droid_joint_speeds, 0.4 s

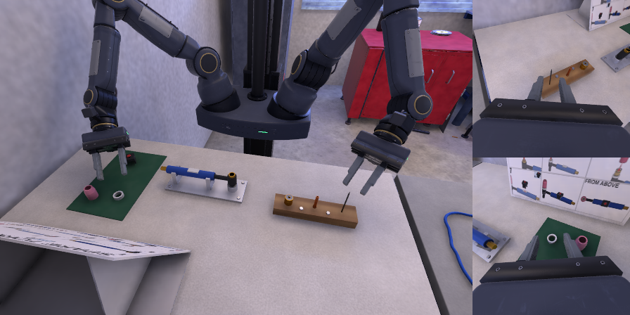R joints 45 34 23 104 66 22 53, 569 -297 64, 70 44 -57, 53 -85 0, 50. L joints 12 22 -27 111 77 45 48, 505 325 97, 68 -44 -59, -54 -84 0, 31. Torso joints 503. Base. Camera 944 154 519, -73 -19 -65, -24 97 -2

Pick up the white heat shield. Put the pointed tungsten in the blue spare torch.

[0.00, 0.05, 0.02, -0.02, 0.01, -0.03, -0.03, 0.55, 0.00, 0.04, 0.02, -0.02, 0.04, -0.01, -0.02, 0.71, -0.001, 0.000, 0.000, 0.000]
